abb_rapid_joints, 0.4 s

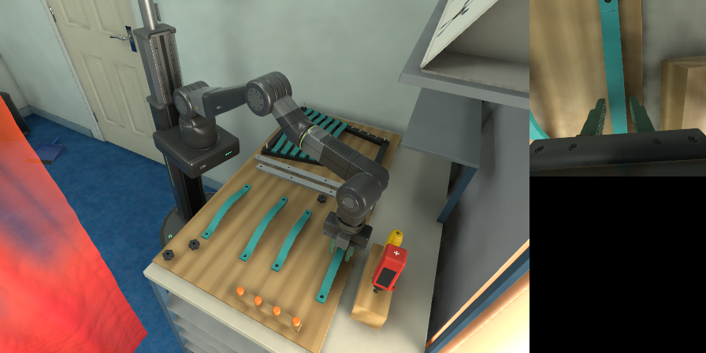R joints -1 73 23 0 83 73, 812 -57 40, 0 0 -100, 95 30 0, 34. Torso joints 484. Base. Camera 1010 -538 745, -53 52 -67, 69 72 1
MoveAbsJ [-0.6,73.2,23.4,-0.1,83.3,73.0], vmax, fine, tool0;
g_MoveTo 34.2;
Set_torso [484.0];
Set_base [0.0,0.0,0.0];

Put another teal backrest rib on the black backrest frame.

MoveAbsJ [-0.6,73.4,23.0,-0.1,83.6,73.0], vmax, fine, tool0;
g_MoveTo 0.2;
Set_base [0.0,-0.1,0.0];
